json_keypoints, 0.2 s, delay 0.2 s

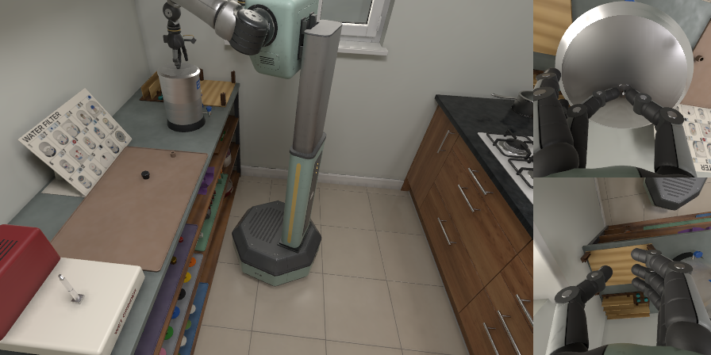R 437 -404 1221, 0 -1 -100, -28 96 -1, 25, tips 0 -23 145, 23 21 147, 0 21 146, -23 20 146. L 585 -9 1157, 3 2 -100, -44 90 1, 7, tips 0 13 143, 23 -84 142, 0 -11 145, -23 -84 142. Base. Camera -408 1148 1723, 30 -69 -66, -91 -42 3
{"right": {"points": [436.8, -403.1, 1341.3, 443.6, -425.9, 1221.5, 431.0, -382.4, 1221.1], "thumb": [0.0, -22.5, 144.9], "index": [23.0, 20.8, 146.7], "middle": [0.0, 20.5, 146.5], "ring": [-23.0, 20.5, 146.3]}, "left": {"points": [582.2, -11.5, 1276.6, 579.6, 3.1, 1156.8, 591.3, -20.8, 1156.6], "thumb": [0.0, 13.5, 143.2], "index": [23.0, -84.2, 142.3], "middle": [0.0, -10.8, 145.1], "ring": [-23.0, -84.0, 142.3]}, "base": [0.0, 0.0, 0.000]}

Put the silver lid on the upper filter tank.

{"right": {"points": [437.1, -403.2, 1341.3, 443.9, -426.0, 1221.5, 431.3, -382.5, 1221.1], "thumb": [0.0, -22.3, 145.0], "index": [23.0, 20.6, 146.6], "middle": [0.0, 20.6, 146.3], "ring": [-23.0, 20.8, 146.4]}, "left": {"points": [582.4, -11.6, 1273.3, 574.5, 13.3, 1153.6, 596.1, -30.9, 1153.1], "thumb": [0.0, 25.7, 145.6], "index": [23.0, -103.0, 129.1], "middle": [0.0, -21.4, 146.4], "ring": [-23.0, -102.9, 129.2]}}
